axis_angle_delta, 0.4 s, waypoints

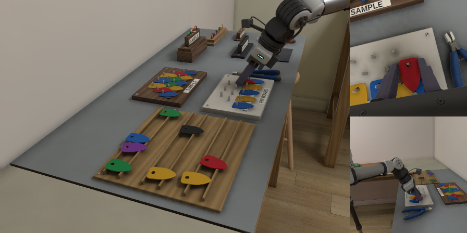R 671 -170 833, 51 -7 -86, -13 -99 0, 34. Camera 598 741 1230, 26 -83 -50, -96 -28 -4

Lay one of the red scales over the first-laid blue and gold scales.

position: 0.0 0.0 -0.1; gripper: 4.9
